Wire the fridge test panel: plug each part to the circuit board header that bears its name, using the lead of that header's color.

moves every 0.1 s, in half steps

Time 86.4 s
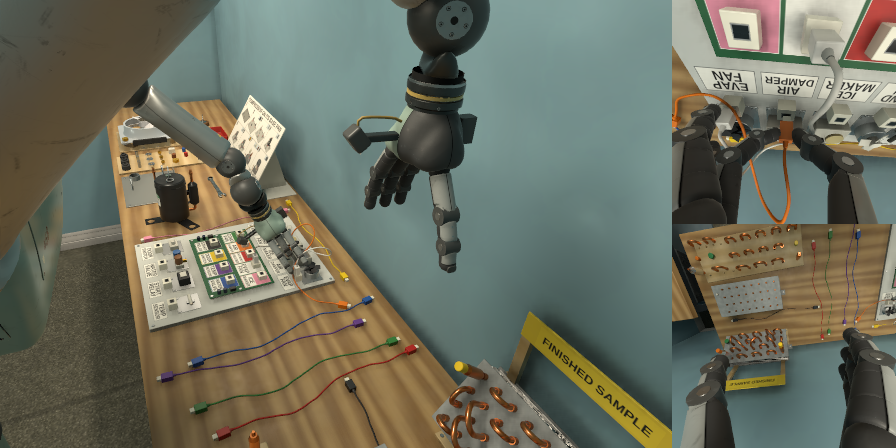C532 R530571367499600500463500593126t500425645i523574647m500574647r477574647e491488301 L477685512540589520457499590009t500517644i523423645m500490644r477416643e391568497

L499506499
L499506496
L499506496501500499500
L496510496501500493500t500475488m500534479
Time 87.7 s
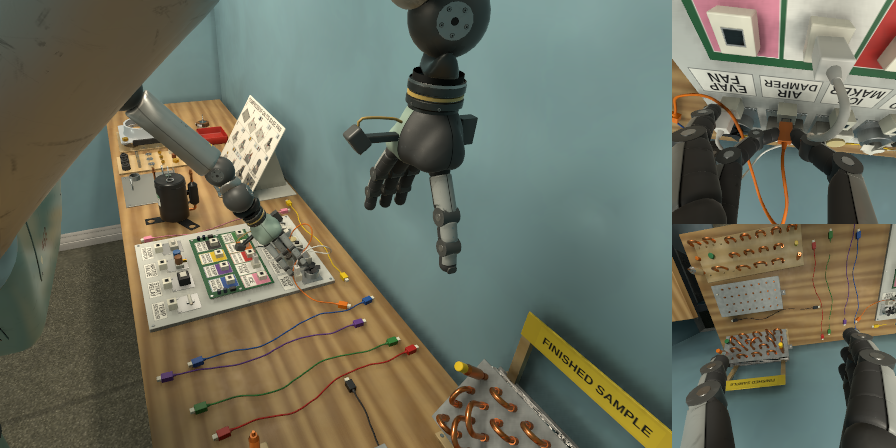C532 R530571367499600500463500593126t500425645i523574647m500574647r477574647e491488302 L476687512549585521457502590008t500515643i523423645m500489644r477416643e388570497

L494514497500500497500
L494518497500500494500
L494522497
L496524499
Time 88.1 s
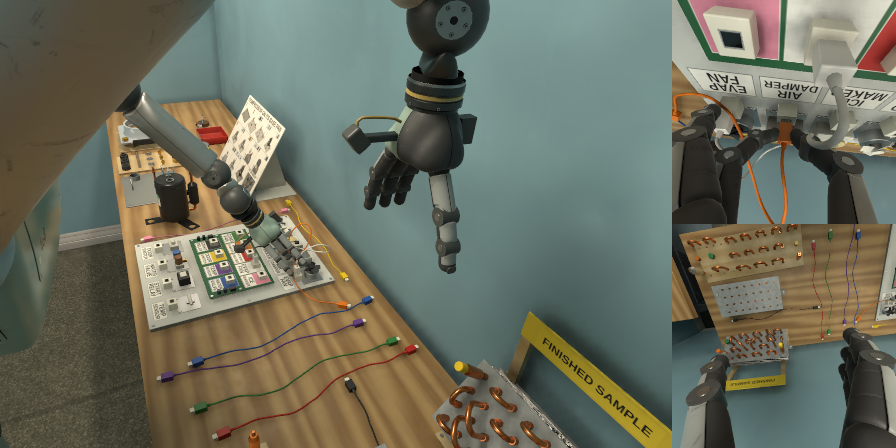C532 R530570367499600500463500593126t500425645i523574647m500574647r477574647e491488302 L476687512551583521457503590008t500515642i523423645m500489644r477416643e387571497

hold
hold
hold
hold
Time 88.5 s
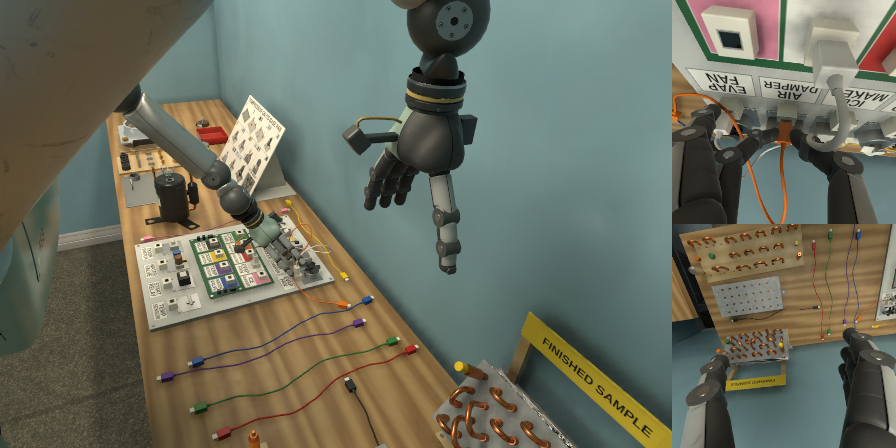C532 R530571367499600500463500593126t500425645i523574647m500574647r477574647e491488302 L476687512552583522457503590008t500514642i523423645m500489644r477416643e387571497

hold
L494526497500500500500
L494528497500500497500
hold
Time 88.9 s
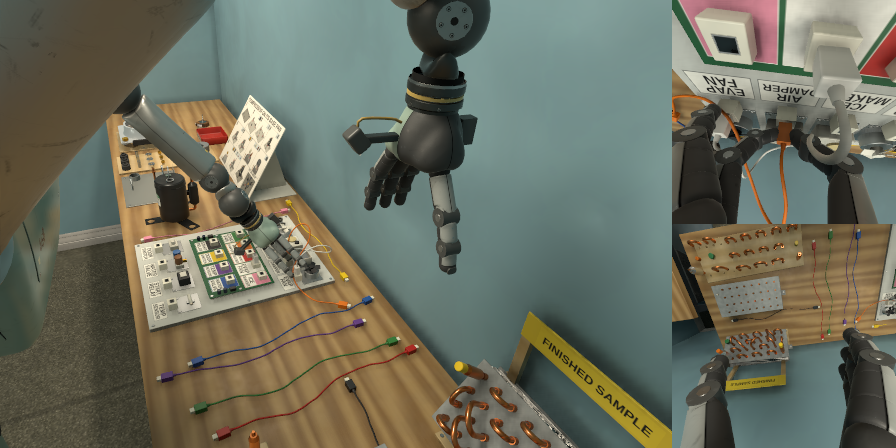C532 R530571367499600500463500593126t500425645i523574647m500574647r477574647e491488302 L476688512553582522457504590008t500514642i523423645m500488644r477416643e387572496

hold
L496520496
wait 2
L496508496501502504500
L496498496
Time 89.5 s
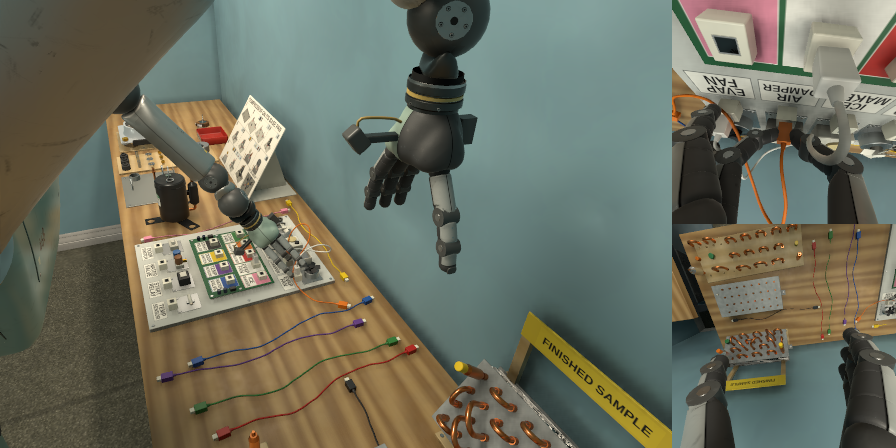C532 R530571367499600500463500593126t500425645i523574647m500574647r477574647e491488302 L476688512553582522457504590008t500514642i523423645m500489644r477416643e387572496

L496496496
L496496496501500501500
hold
hold
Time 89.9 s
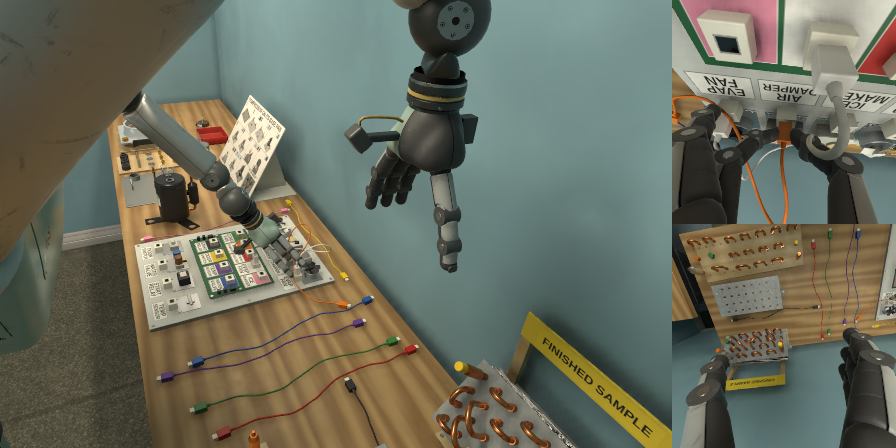C532 R530571367499600500463500593126t500425645i523574647m500574647r477574647e491488301 L476688512552582522457503590008t500514642i523423645m500489644r477416643e386571497

hold
hold
Lt500476486i500493496m500541469r500490493
L496496496t500510500i500481489m500507494r500489492
Lt500522499i500476484m500489498r500489492
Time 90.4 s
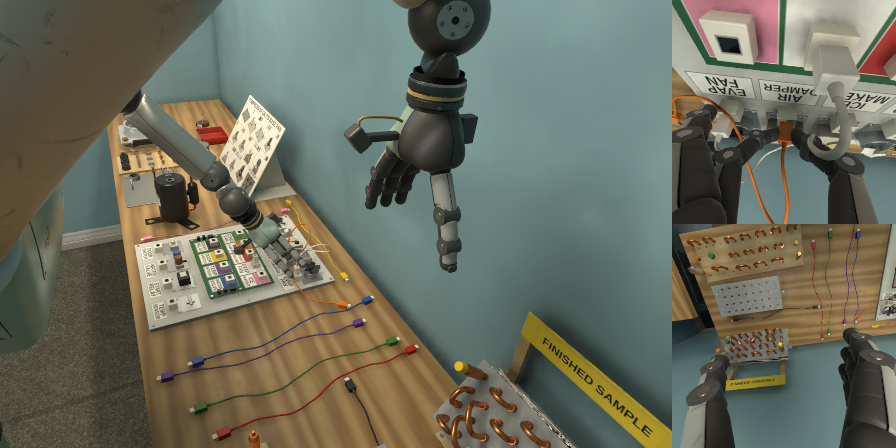C532 R530571367499600500463500593126t500425645i523574647m500574647r477574647e491488301 L476688512552582522457503590010t500517642i523416642m500489644r477412641e386571497

Lt500526497i500481486m500488497r500489492
Lt500515498m500488497r500490492
Lt500499501m500487501r500489491
Lt500491503m500494504r500492493
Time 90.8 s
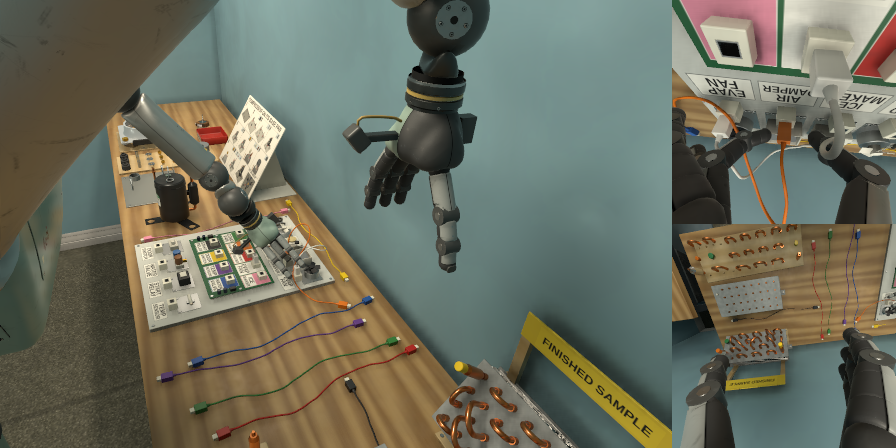C532 R530570367499600500463500593126t500425645i523574647m500574647r477574647e491488301 L475688512552582522457503590041t500536641i523397628m500476641r477403634e386571497

Lt500490504m500499505
Li500499500
Lm500503502
hold
